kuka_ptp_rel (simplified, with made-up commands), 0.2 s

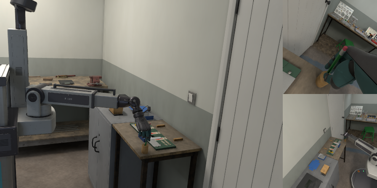R joints 27 90 123 -31 -66 72, 635 -386 90, 16 0 -99, 1 -100 0, 7, tips 15 37 122, 23 60 122, 6 57 123, -9 31 78, -18 32 70. Torso joints 688. Base. Camera -11 -1730 739, 39 89 -24, 92 -38 7

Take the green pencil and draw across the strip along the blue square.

GRIP(0.0)
SET_thumb({thumb_x 2.0, thumb_y 15.6, thumb_z -7.2})
SET_index({index_x -1.1, index_y -6.5, index_z -1.5})
SET_middle({middle_x -1.0, middle_y -7.7, middle_z -3.6})
SET_ring({ring_x 0.0, ring_y -0.9, ring_z -2.9})
SET_little({little_x 0.8, little_y -1.1, little_z -3.9})
